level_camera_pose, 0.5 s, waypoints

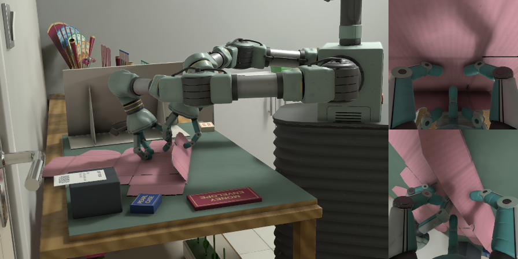R -82 374 1462, -37 93 1, 43 19 -88, 53, tips 0 -30 133, 36 23 140, -26 15 132. L -137 417 1466, 36 93 0, -44 17 88, 47, tips 0 30 132, 26 -15 132, -30 -17 134. Base. Camera 439, -1 23 97, 100 4 0
R480593615463593501543519412053t500500500i500500500m500500500 L466604617536593500456517588047t500500500i500500500m500500500 B500500500

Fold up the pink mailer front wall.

R491595615472595490545504411046t500499501i491493493 L466600616537593498457519588063t500511505i516493506m503502498
